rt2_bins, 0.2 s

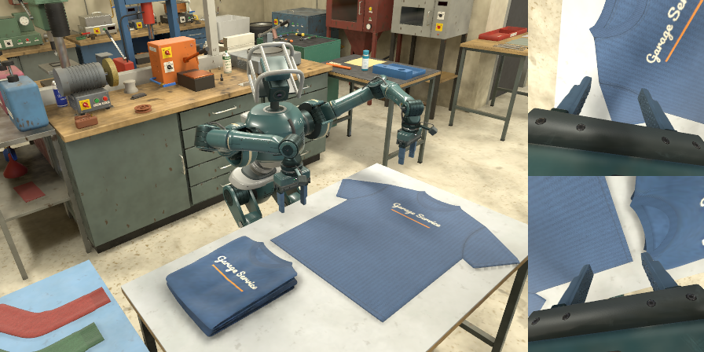R 492 -302 991, 1 0 -100, -12 -99 0, 74. L 504 290 970, 0 0 -100, 12 -99 0, 72. Base. Camera 1366 -1051 1724, -71 52 -48, 61 79 -4

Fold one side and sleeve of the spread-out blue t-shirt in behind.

0 129 128 122 128 128 99 89 128 129 124 128 128 157 89 128 128 128
